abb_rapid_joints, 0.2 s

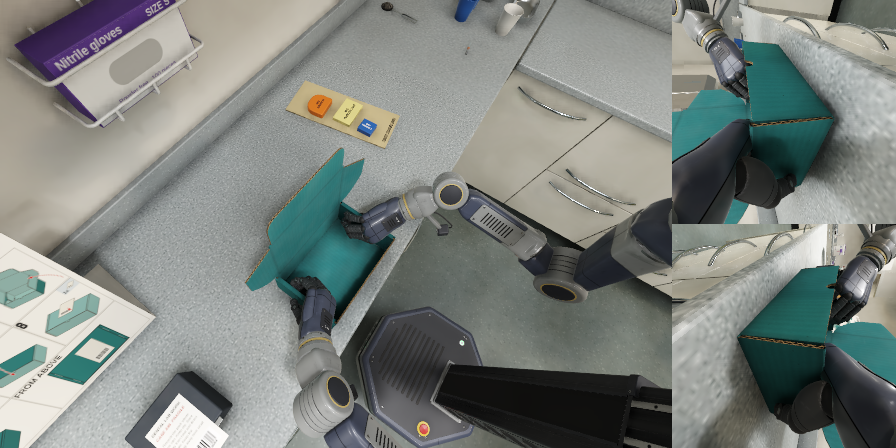R joints 17 2 -19 98 42 -59 -111, 503 -92 26, 72 -2 -69, 3 100 0, 5, tips 9 34 124, 22 54 126, 5 54 125, -12 57 121, -27 52 109. L joints 79 16 -84 100 54 -57 -107, 504 131 44, 73 0 -68, 1 100 0, 13, tips 15 -37 123, 21 -64 125, 4 -66 125, -12 -62 122, -28 -64 110. Torso joints 670. Base. Camera 410 200 694, 18 -37 -91, -83 -55 6
T_ROB_R: MoveAbsJ [16.6,1.6,-18.5,98.2,41.7,-59.3,-111.1], vmax, fine, tool0;
T_ROB_R: g_MoveTo 5.3;
T_ROB_R: Set_thumb [9.4,33.6,124.3];
T_ROB_R: Set_index [21.6,54.0,125.6];
T_ROB_R: Set_middle [4.6,54.0,124.8];
T_ROB_R: Set_ring [-12.5,57.1,120.7];
T_ROB_R: Set_little [-27.1,51.5,109.2];
T_ROB_L: MoveAbsJ [79.0,16.0,-84.4,99.7,54.2,-56.8,-107.2], vmax, fine, tool0;
T_ROB_L: g_MoveTo 12.7;
T_ROB_L: Set_thumb [15.3,-37.3,123.3];
T_ROB_L: Set_index [21.1,-63.9,125.0];
T_ROB_L: Set_middle [3.9,-66.3,125.1];
T_ROB_L: Set_ring [-12.2,-61.9,122.1];
T_ROB_L: Set_little [-27.6,-63.6,109.6];
Set_torso [669.7];
Set_base [0.0,0.0,0.0];

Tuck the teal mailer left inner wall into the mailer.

T_ROB_R: MoveAbsJ [16.7,1.0,-18.4,97.5,43.0,-58.6,-113.5], vmax, fine, tool0;
T_ROB_R: g_MoveTo 0.0;
T_ROB_R: Set_thumb [12.4,50.5,119.1];
T_ROB_R: Set_index [20.9,49.0,123.6];
T_ROB_R: Set_middle [4.3,52.2,123.5];
T_ROB_R: Set_little [-26.9,50.8,109.0];
T_ROB_L: MoveAbsJ [78.8,16.3,-84.1,99.4,54.7,-56.8,-107.4], vmax, fine, tool0;
T_ROB_L: g_MoveTo 0.0;
T_ROB_L: Set_thumb [16.1,-47.7,119.3];
T_ROB_L: Set_index [20.8,-58.4,123.3];
T_ROB_L: Set_middle [3.9,-63.6,124.0];
T_ROB_L: Set_ring [-12.2,-60.0,121.6];
T_ROB_L: Set_little [-27.6,-63.1,109.6];
